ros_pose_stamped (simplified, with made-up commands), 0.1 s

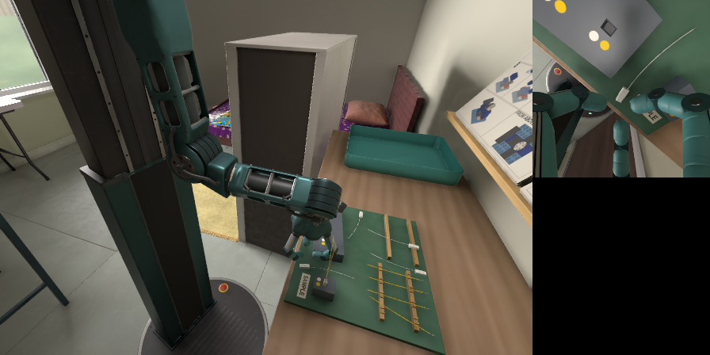R 335 139 57, 4 0 -100, 56 -83 2, 30, tips 0 -27 137, 18 10 137, -19 11 136. Base. Camera 485 -271 572, -47 68 -55, 82 58 2
pose: {position: {x: 0.3345, y: 0.1392, z: 0.0570}, orientation: {x: 0.956, y: 0.292, z: 0.018, w: 0.004}}
gripper: {position: 0.0297}
thumb: {thumb_x: 0.0000, thumb_y: -0.0265, thumb_z: 0.1367}
index: {index_x: 0.0182, index_y: 0.0105, index_z: 0.1366}
middle: {middle_x: -0.0190, middle_y: 0.0109, middle_z: 0.1363}
base: {forward: 0.0000, left: 0.0000, turn_left: 0.000}

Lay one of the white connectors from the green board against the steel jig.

pose: {position: {x: 0.3342, y: 0.1379, z: 0.0549}, orientation: {x: 0.956, y: 0.292, z: 0.019, w: 0.004}}
gripper: {position: 0.0262}
thumb: {thumb_x: 0.0000, thumb_y: -0.0215, thumb_z: 0.1367}
index: {index_x: 0.0176, index_y: 0.0101, index_z: 0.1367}
middle: {middle_x: -0.0184, middle_y: 0.0103, middle_z: 0.1363}
base: {forward: 0.0001, left: 0.0000, turn_left: 0.000}
